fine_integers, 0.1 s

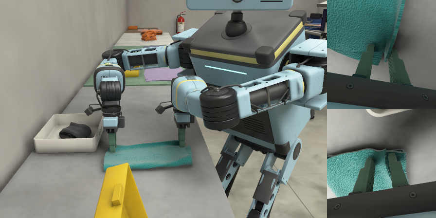R 466 -255 825, 8 9 -99, -64 -76 -12, 25. L 256 -112 827, 8 9 -99, -63 -77 -12, 25. Base. Camera 998 605 1330, -63 -70 -34, -74 67 -1
46591,-25513,82549,-28498,10317,-691,2472,25578,-11174,82680,-28571,10165,-634,2509,0,0,0

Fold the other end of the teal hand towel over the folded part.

46177,-26005,83551,-28489,10318,-715,2484,25163,-11663,83648,-28557,10162,-621,2509,-8,-6,-2
